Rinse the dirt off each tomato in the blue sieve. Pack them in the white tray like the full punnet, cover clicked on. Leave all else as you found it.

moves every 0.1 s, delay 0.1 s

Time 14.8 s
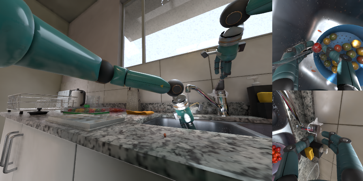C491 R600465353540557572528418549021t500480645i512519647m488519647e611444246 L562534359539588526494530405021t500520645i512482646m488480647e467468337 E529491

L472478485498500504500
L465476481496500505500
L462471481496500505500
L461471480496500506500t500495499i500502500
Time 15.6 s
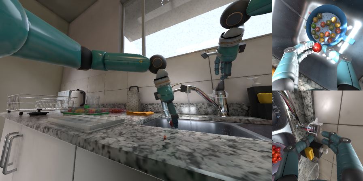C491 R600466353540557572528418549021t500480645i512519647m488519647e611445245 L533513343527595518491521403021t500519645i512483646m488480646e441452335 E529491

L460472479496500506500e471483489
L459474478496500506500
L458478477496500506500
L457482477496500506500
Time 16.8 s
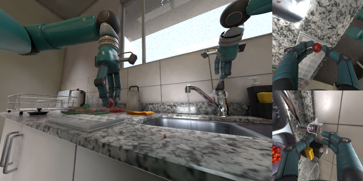C491 R600465353540557572528418549021t500480645i512519647m488519647e611444245 L479497314503600503487503401020t500519645i512483646m488480646e403448319 E529491

L490506494498500502500t500495499m500505499
Lt500496499i500502500m500504499
L500500500
hold
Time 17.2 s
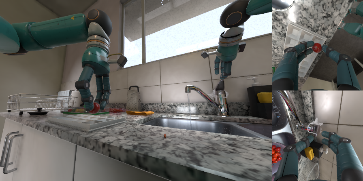C491 R600465353540557572528418549021t500480645i512519647m488519647e612444245 L473500311500600500487500401021t500519645i512483646m488480647e399449316 E529491

hold
L500506500
L501512501
L501514501
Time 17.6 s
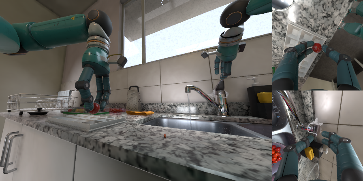C491 R600465353540557572528418549021t500480645i512519647m488519647e611444245 L473501311500600500487500401021t500519645i512483646m488480647e399450316 E529491

L501513501t500497499i500502499m500503499
L500509500t500499500i500501500m500501500
L500505500t500501500i500499500m500499500
Lt500502500i500497500m500498500
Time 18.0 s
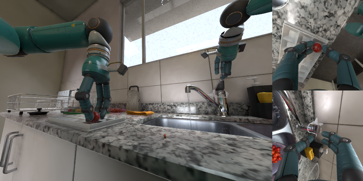C491 R600465353540557572528418549021t500480645i512519647m488519647e611444245 L473506311500600500487500401022t500520645i512482646m488480647e399451317 E529491

Lt500503500i500496500m500497500
Lt500503500i500496500m500497500
Lt500503500i500496500m500498500
hold
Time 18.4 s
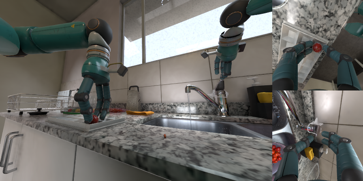C491 R600465353540557572528418549021t500480645i512519647m488519647e611444245 L473506311500600500487500401028t500523646i512479646m488477647e399451317 E529491

hold
hold
hold
hold
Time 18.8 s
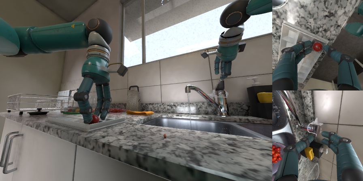C491 R600465353540557572528418549021t500480645i512519647m488519647e611444245 L473506311500600500487500401031t500524645i512477646m488476647e399451317 E529491

hold
hold
hold
hold
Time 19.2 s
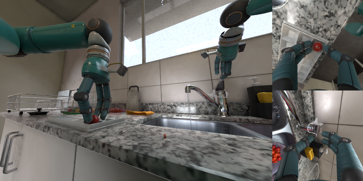C491 R600465353540557572528418549021t500480645i512519647m488519647e611444245 L473506311500600500487500401031t500524645i512477646m488476647e399451317 E529491

hold
hold
hold
hold
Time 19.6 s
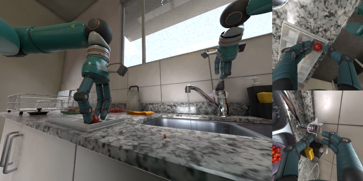C491 R600465353540557572528418549021t500480645i512519647m488519647e611444245 L473506311500600500487500401031t500524645i512477646m488476647e399451317 E529491

hold
hold
hold
hold
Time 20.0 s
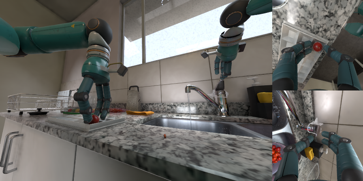C491 R600465353540557572528418549021t500480645i512519647m488519647e611444245 L473506311500600500487500401031t500524645i512477646m488476647e399451317 E529491

hold
hold
hold
hold
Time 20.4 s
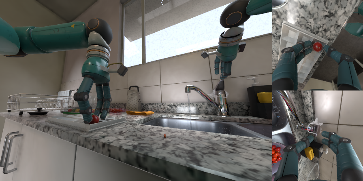C491 R600465353540557572528418549021t500480645i512519647m488519647e611444245 L473506311500600500487500401031t500524645i512477646m488476647e399451317 E529491

hold
hold
hold
hold
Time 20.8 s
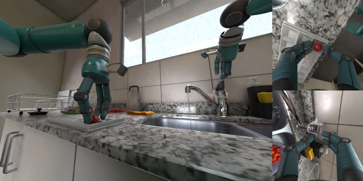C491 R600465353540557572528418549021t500480645i512519647m488519647e611444245 L473506311500600500487500401031t500524645i512477646m488476647e399451317 E529491

hold
hold
hold
hold
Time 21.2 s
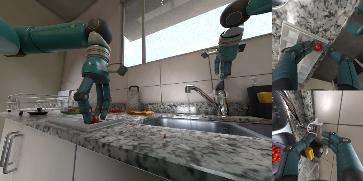C491 R600465353540557572528418549021t500480645i512519647m488519647e611444245 L473506311500600500487500401031t500524645i512477646m488476647e399451317 E529491

L500488500
L503476502500501500500e504491499
L517477511502506501500
L532485521504511501500
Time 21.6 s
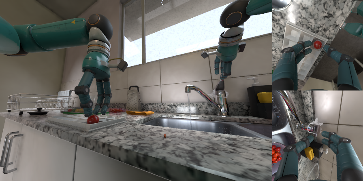C491 R600465353540557572528418549021t500480645i512519647m488519647e611444245 L474501311500600500486500401031t500524645i512477646m488476647e400449316 E529491

L542493527505513502500
L545498529505514502500
L546501530505515502500e547494520
L546502530506515501500e545495515
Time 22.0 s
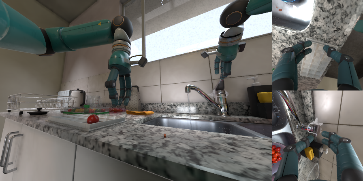C491 R600465353540557572528418549021t500480645i512519647m488519647e611444246 L490497322498600506469505405031t500524645i512476646m488476647e417445326 E529491

L545507530506516501500e544499513
L544514529506516501500
L542521527506516501500
L539528526506516501500
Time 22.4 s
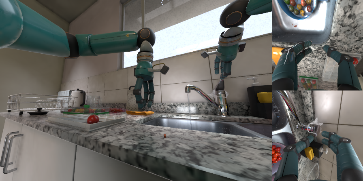C491 R600465353540557572528418549021t500480645i512519647m488519647e611444246 L509500335498599514448511416031t500524645i512476646m488476647e436445332 E529491

L536533524506516501500
L533537522506515501500e531516506
L532539521506515501500e530516504
L532540521506515501500
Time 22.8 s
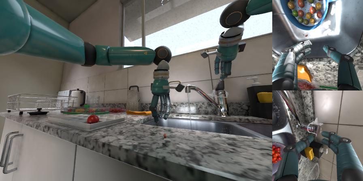C491 R600465353540557572528418549021t500480645i512519647m488519647e611444245 L525513345499597522430515431031t500524645i512476646m488476647e452451336 E529491

L531539521506515501500
L530536520505514501500
L523529515504511501500
L516521511503508500500
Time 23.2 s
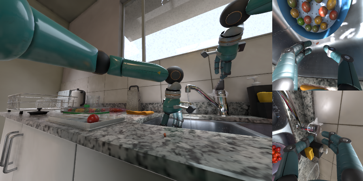C491 R600465353540557572528418549021t500480645i512519647m488519647e611444246 L539529354502595530416518449031t500524645i512476646m488476647e464460337 E529491

L509510506
L503503502501501499500
hold
L499500500
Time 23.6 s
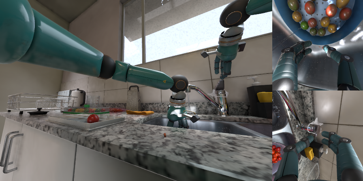C491 R600465353540557572528418549021t500480645i512519647m488519647e611444246 L544535357504594532412519456031t500524645i512476646m488476647e468464336 E529491

hold
hold
L502506494
L505514488
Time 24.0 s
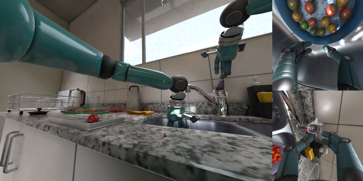C491 R600465353540557572528418549021t500480645i512519647m488519647e611444246 L543535358505594533413519456031t500524645i512476646m488476647e468464337 E529491

L506520487
L504522491
L502521495
L501517498
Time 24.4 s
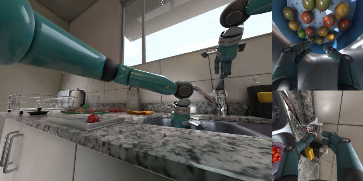C491 R600465353540557572528418549021t500480645i512519647m488519647e611444246 L545542353504594533413519456031t500524645i512476646m488476647e471467336 E529491

L500513499500501500500
L500512500t500496500i500504500m500505500
L499512500t500495500
L500505501t500495500i500504500m500505500
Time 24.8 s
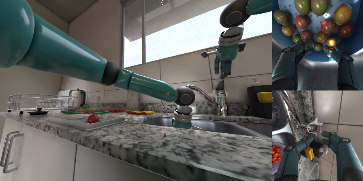C491 R600465353540557572528418549021t500480645i512519647m488519647e611444246 L546549353505594533412519456027t500523645i512478646m488478647e472471336 E529491

L499503501t500499500i500500501m500501500
Lt500497499i500502500m500503499
Lt500495498i500504499m500505498
hold
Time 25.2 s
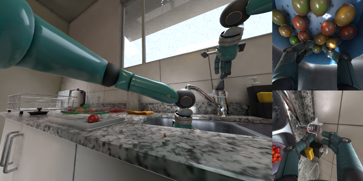C491 R600465353540557572528418549021t500480645i512519647m488519647e611444246 L546549353505594533412519456023t500520645i512480647m488480647e473471336 E529491

R500500500 Lt500494498i500504498m500506498
L499501500500500500500i500502499
Lm500507499
L499499500
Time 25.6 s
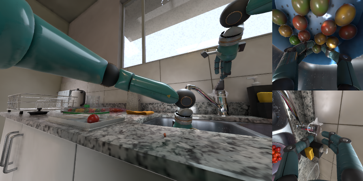C491 R600465353540557572528418549021t500480645i512519647m488519647e611444246 L546549353504595532412519456019t500518645i512484645m488480646e473471336 E529491

L499490500502499500500
L502479501504498501500
L512470503506497501500
L522469504507496501500
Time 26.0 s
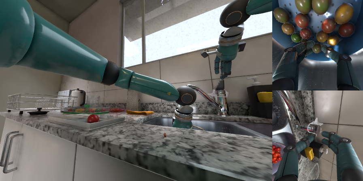C491 R600465353540557572528418549021t500480645i512519647m488519647e611444245 L546545353503594535413520455019t500518645i512484645m488480647e473469336 E529491

L532477506507495501500
L538487508507496501500
L533494507505497501500
L523496505504498501500
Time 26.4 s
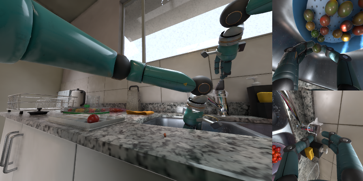C491 R600465353540557572528418549021t500480645i512519647m488519647e611444246 L560535356499589545415523452019t500518645i512484645m488480647e490467328 E529491

L511498503
L503499501
hold
hold
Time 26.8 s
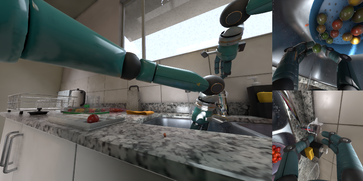C491 R600465353540557572528418549021t500480645i512519647m488519647e611444246 L564534357497588547416523451019t500518645i512484645m488480647e493467326 E529491

hold
hold
L491494497499500500500
L482487493497500500500
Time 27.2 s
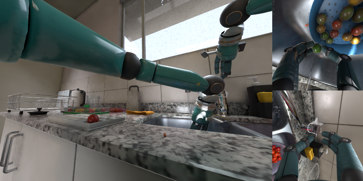C491 R600465353540557572528418549021t500480645i512519647m488519647e611444246 L564534357497588547416523451019t500518645i512484645m488480647e493467327 E529491

L472479489496499499500
Re500499500 L465475486495499499500e465476512
L462472485494499500500
L461472485493499500500
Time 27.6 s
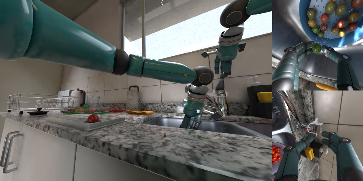C491 R600465353540557572528418549021t500480645i512519647m488519647e611444245 L553526352498591542417522450019t500518645i512484645m488480647e481460331 E529491

L461472484493499500500
L460471485493498500500
L461470484494498500500
L460471484494499500500
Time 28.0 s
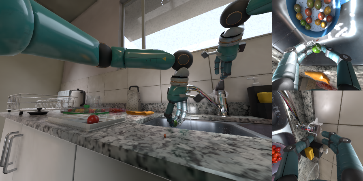C491 R600465353540557572528418549021t500480645i512519647m488519647e612444245 L536515345499594534417518447019t500518645i512484645m488480647e464452334 E529491

L460472484493499500500
L459474484493499500500
L457478483493499501500
L456482483493499501500e457491491
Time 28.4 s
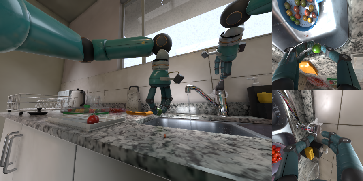C491 R600465353540557572528418549021t500480645i512519647m488519647e611444245 L517501337499597525418514444019t500518645i512484645m488480647e441446333 E529491

L455487482493499500500
L454491482493499500500
L453495482494498500500
L453497481494498500500
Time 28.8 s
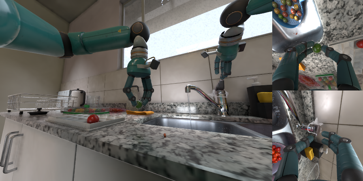C491 R600465353540557572528418549021t500480645i512519647m488519647e611444245 L500497330499599516419509442019t500518645i512484645m488480647e426444330 E529491

L453498481493499500500
L454499482493499500500
L455503482494499500500
L458507483494499500500
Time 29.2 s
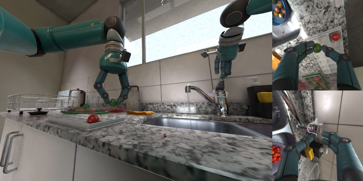C491 R600465353540557572528418549021t500480645i512519647m488519647e611444245 L479496322500600507420504440019t500518645i512484645m488480647e406448321 E529491

L468509487495500500500
L478508492497500500500
L489505496
L497502499499500501500
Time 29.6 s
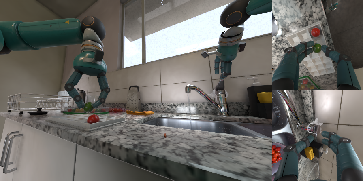C491 R600465353540557572528418549021t500480645i512519647m488519647e612444246 L464499316501600501420501439019t500518645i512484645m488480647e391452309 E529491

hold
hold
L500500500
L500503499
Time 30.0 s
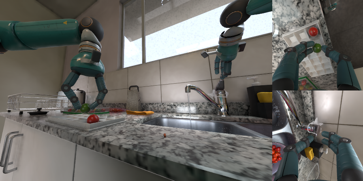C491 R600465353540557572528418549021t500480645i512519647m488519647e611444245 L464500316500600500420500440019t500518645i512484645m488480647e391452309 E529491

L500508499
L500512499
L500513499
L500510499t500497499m500503499
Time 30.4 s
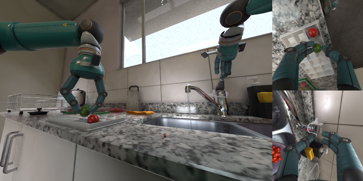C491 R600465353540557572528418549021t500480645i512519647m488519647e611444246 L464503315500600500420500440019t500518645i512484645m488480647e391453309 E529491

L500506500t500501500i500501500m500501500
L500503500t500502500i500498500m500498500
Lt500503500i500497500m500497500
Lt500503500i500495500m500496500
